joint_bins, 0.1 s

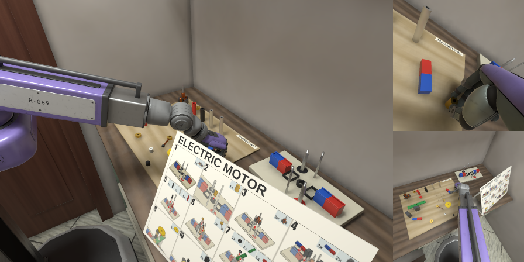R joints 25 73 76 11 -38 -18, 646 -235 37, 0 0 -100, 97 -24 0, 5, tips 15 37 121, 23 62 123, 6 52 121, -8 29 70, -16 30 60. Torso joints 696. Base. Camera 285 -751 584, 41 72 -57, 86 -51 -3

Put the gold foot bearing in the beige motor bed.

128 128 128 128 128 128 0 128 128 128 128 128 128 128 128 128 128 128 127 128 128 128 128 128 128 128
